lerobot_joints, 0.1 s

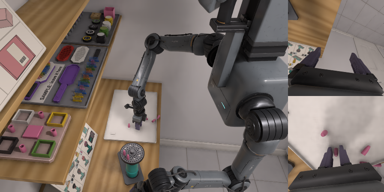R joints 72 42 -123 93 -45 -15 -14, 388 -279 18, -1 0 -100, -46 -89 0, 23. L joints -5 0 5 120 6 -86 -11, 478 301 204, 47 6 -88, -2 100 6, 94. Torso joints 723. Base. Camera 515 698 1175, -11 -73 -67, -99 12 4
{"right_j1.pos": 71.8, "right_j2.pos": 42.3, "right_j3.pos": -123.5, "right_j4.pos": 92.6, "right_j5.pos": -44.8, "right_j6.pos": -15.1, "right_j7.pos": -14.4, "right_grip.pos": 25, "left_j1.pos": -5.1, "left_j2.pos": 0.2, "left_j3.pos": 5.2, "left_j4.pos": 119.7, "left_j5.pos": 6.3, "left_j6.pos": -86.0, "left_j7.pos": -11.4, "left_grip.pos": 100, "t1.pos": 722.7, "forward.pos": 0.0, "left.pos": 0.0, "turn_left.pos": 0.0}

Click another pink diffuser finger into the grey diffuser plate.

{"right_j1.pos": 71.8, "right_j2.pos": 42.4, "right_j3.pos": -123.3, "right_j4.pos": 92.8, "right_j5.pos": -44.9, "right_j6.pos": -15.1, "right_j7.pos": -13.9, "right_grip.pos": 0, "left_j1.pos": -5.1, "left_j2.pos": 0.2, "left_j3.pos": 5.3, "left_j4.pos": 119.7, "left_j5.pos": 6.3, "left_j6.pos": -86.0, "left_j7.pos": -11.4, "left_grip.pos": 100, "t1.pos": 722.7, "forward.pos": -0.1, "left.pos": -0.1, "turn_left.pos": 0.0}
